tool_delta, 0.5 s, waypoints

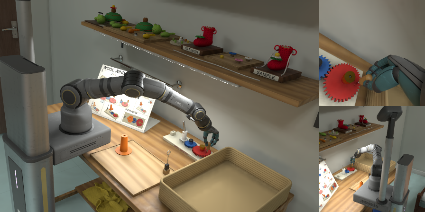R 311 719 1222, 0 100 1, 93 0 38, 10, tips 13 28 104, 20 52 105, 5 50 105. Base. Camera 811, 4 41 91, 99 -10 0

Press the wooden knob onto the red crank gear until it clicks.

R501499504499501500490t501508498i499494499m500498500 B500500500
